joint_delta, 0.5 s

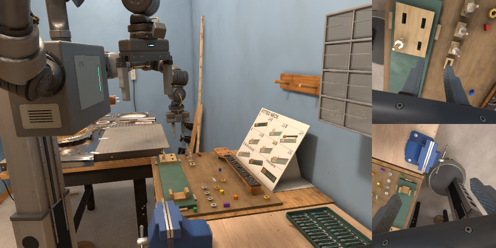R joints 152 39 -124 130 -68 40 -141, 380 -280 1342, 0 0 -100, -70 -72 0, 110. L joints 100 59 -120 125 -69 -8 76, 391 381 1045, 0 0 -100, 98 22 0, 32. Torso joints 909. Base. Camera 502 -921 1417, -5 97 -23, 100 4 -4

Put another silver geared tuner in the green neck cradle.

R505499501496497506497500 L436453477336582504385500 T496 B500500500
